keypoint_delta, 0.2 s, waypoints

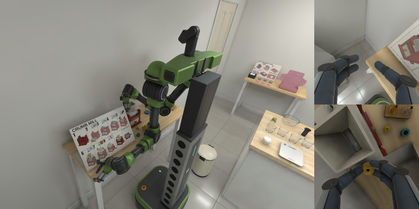R -185 809 1151, 0 100 0, 42 0 -91, 13, tips 0 -15 144, 12 14 146, -12 16 147. L -267 935 604, -63 77 -12, -19 0 98, 32, tips 0 25 145, 12 -24 146, -12 -24 147. Base. Camera 981, 6 53 84, 99 -11 0

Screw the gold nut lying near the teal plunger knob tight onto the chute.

R499499500496500508504500492t500495500i500504500m500504500 L500500501501500494499499503t500500500i500500500m500500500 B500500500
